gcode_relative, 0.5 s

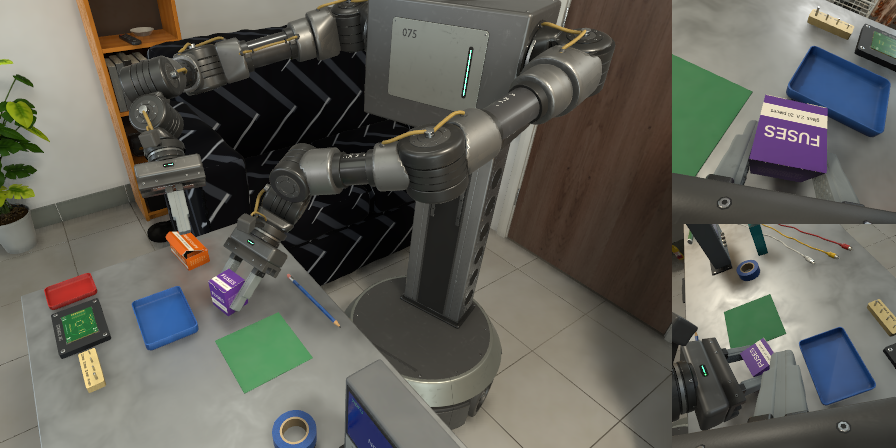R 684 -158 163, 36 67 -65, 88 -47 0, 0. L 671 -84 32, 76 -4 -65, -6 -100 0, 46. Base. Camera 1022 450 624, -64 -51 -58, -63 78 0

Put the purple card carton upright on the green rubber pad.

T2 G91 G1 X16.2 Y59.3 Z35.8 A0.0 B-0.1 C-4.1 S42.7
